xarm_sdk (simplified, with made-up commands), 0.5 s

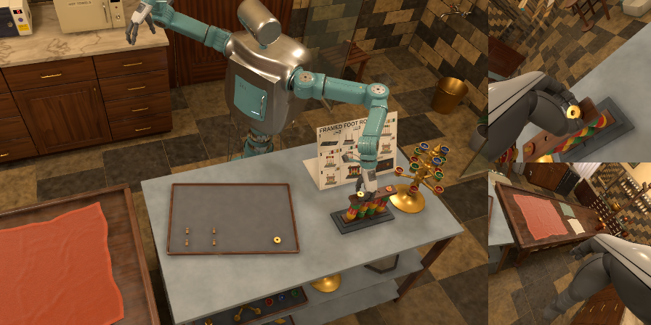R 444 -363 1315, 0 0 -100, 100 0 0, 96, tips 15 -12 123, 21 106 124, 4 106 125. L 265 691 996, -7 -13 -99, -45 -88 15, 21, tips 15 -27 124, 24 -63 126, 7 -63 125. Base. Camera 1384 905 2281, -54 -39 -75, -64 76 7
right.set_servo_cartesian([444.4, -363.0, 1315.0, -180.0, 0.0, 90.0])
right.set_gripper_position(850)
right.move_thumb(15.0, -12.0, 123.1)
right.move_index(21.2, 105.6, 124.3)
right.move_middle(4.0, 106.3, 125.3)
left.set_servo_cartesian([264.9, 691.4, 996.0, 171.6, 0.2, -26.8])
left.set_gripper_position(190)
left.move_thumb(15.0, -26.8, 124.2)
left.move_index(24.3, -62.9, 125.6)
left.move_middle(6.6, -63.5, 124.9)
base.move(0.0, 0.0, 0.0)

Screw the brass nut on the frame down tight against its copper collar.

right.set_servo_cartesian([444.7, -363.0, 1314.8, -180.0, 0.0, 90.0])
left.set_servo_cartesian([265.5, 691.2, 995.9, 172.1, 0.3, -86.7])
left.set_gripper_position(58)
left.move_thumb(15.4, -36.0, 122.1)
left.move_index(23.1, -56.1, 123.7)
left.move_middle(6.5, -58.5, 123.2)
